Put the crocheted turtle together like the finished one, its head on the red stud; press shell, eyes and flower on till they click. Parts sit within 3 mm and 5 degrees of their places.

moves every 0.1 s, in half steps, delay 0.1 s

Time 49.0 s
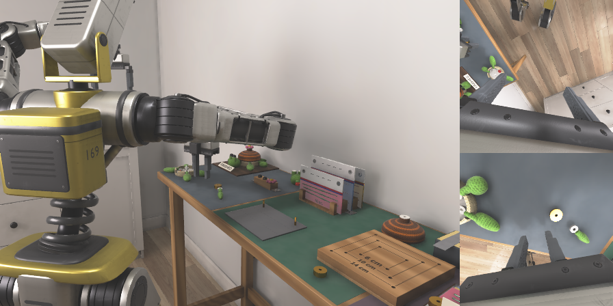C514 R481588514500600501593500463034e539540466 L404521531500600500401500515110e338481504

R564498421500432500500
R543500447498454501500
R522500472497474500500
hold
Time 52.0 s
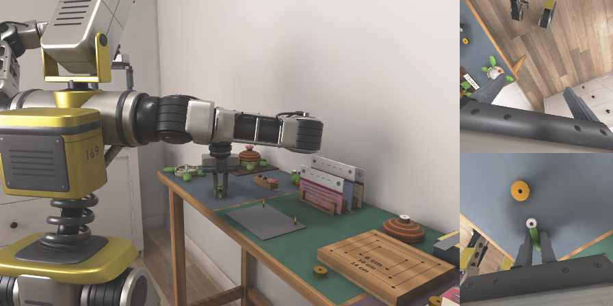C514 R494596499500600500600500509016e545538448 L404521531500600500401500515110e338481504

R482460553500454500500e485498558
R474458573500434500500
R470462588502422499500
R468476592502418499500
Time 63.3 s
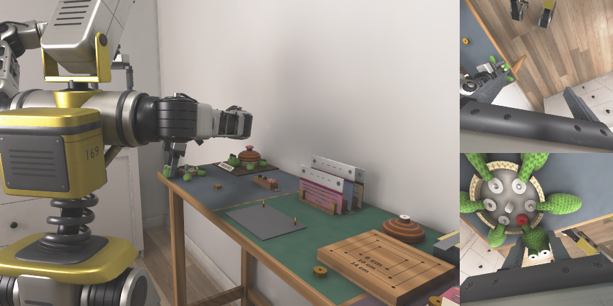C514 R445595547479597490541500409044e506540500 L403521531500600500401500515110e338481504

hold
hold
R500492500
R500478500
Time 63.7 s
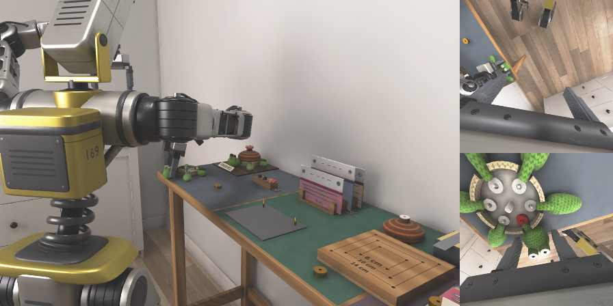C514 R445595547479597490541500409057e506540500 L403521531500600500401500515110e338481504

R500452500
R502418499
R515398489499498498488
R535392477499494498500
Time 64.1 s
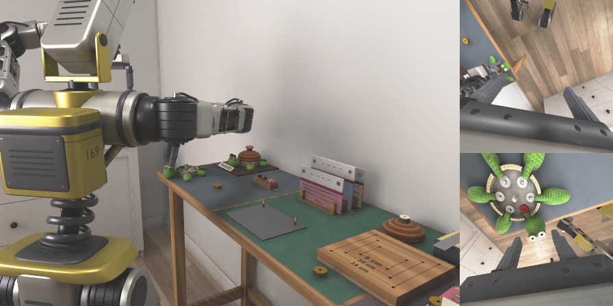C514 R445581547479597491541500409057e507535501 L403521531500600500401500515110e338481504

R562408460500488497500
R588436441500484497500
R603464430500482497500
R610486427502480496500
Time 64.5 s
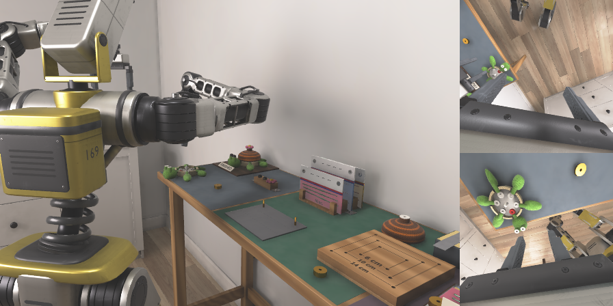C514 R461563536482598489550500413045e518526494 L403521531500600500401500515110e338481504

R610498427502480496500
R611504424502480496500
R609504425502480496500
R610502427502480496500
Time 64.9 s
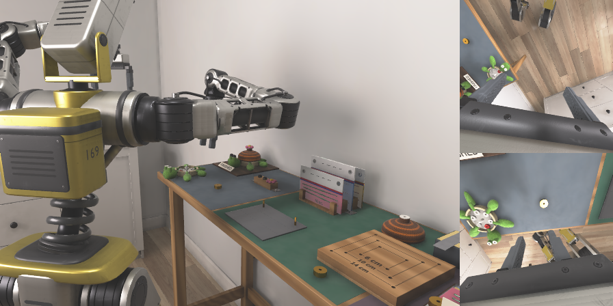C514 R485562520486598490562501422045e535527475 L403521531500600500401500515110e338481504

R610502427500480497500
R610502427500480497500
R610502427502480496500
R610500427504480495500
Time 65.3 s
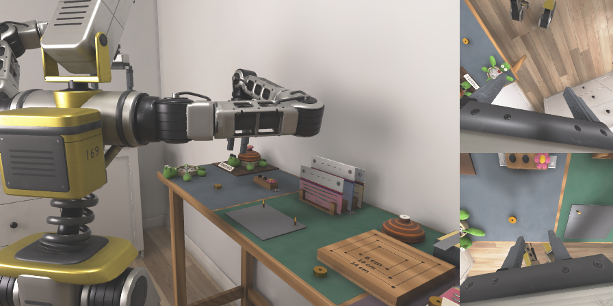C514 R509562504490599490573501432045e545528451 L404521531500600500401500515110e338481504

R607500427502480496500
R609500428502482496500
R609500428502482496500
R609500428503480498500
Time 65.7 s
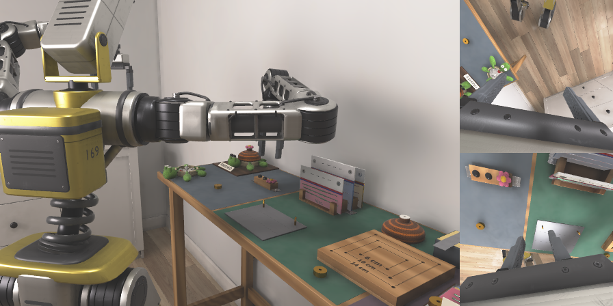C514 R536563485494599491583500444045e545526420 L403521531500600500401500515110e338481504

R609500428505480496500e482500424
R609502428505480496500e478500432
R607510429503480498500e476482440
R607518429503480498500e477472452
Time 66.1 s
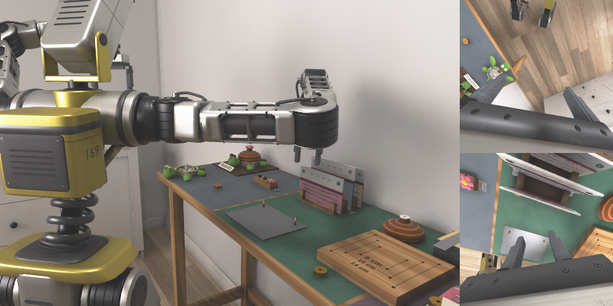C514 R557563471496600494589501455045e542525408 L404521531500600500401500515110e338480504

R610528430505480496500e482482466
R610536430505480496500e488498477
R608540431505480496500
R608540431503480498500
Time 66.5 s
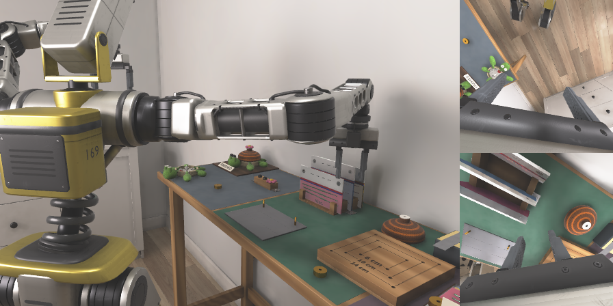C514 R583571453499600497596501471045e537522400 L404521531500600500401500515110e338480504

R604540432503480498500
R595538440503482498500
R573530454503486498500
R544518475503490498500
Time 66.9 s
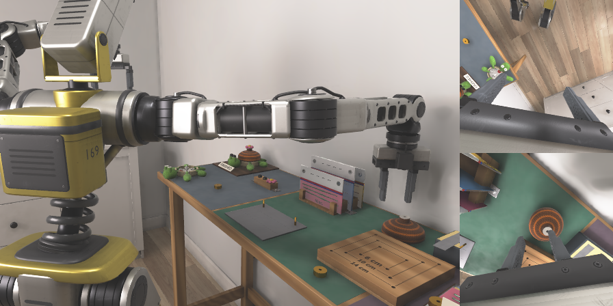C514 R603578438499600499599501483045e540523405 L404521531500600500401500515110e338480504

R520508490
R507504500
hold
hold
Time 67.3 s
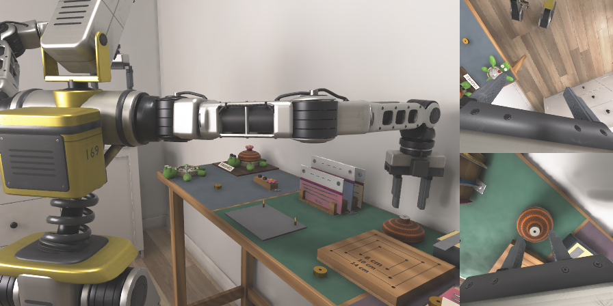C514 R606579437500600500599500485045e541523406 L403521531500600500401500515110e338480504

hold
R498516501
R497532502
R497538502e502514499
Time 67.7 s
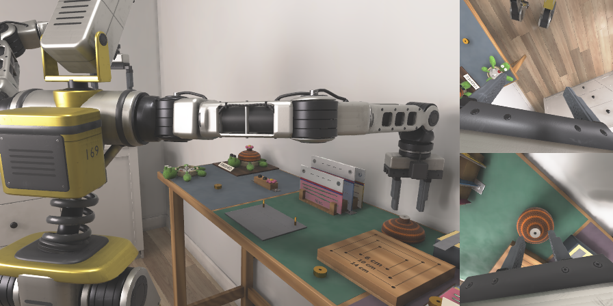C514 R606582437500600500599500485045e541523406 L403521531500600500401500515110e338480504

R496536501e502512499
R498522501
hold
hold
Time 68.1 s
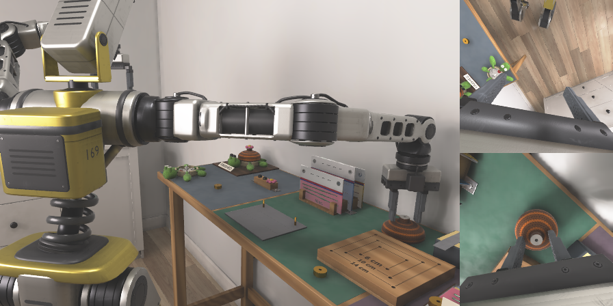C514 R605588437500600500599500485045e541525406 L403521531500600500401500515110e338480504

R500498500500500500467
hold
R500500500
hold
hold
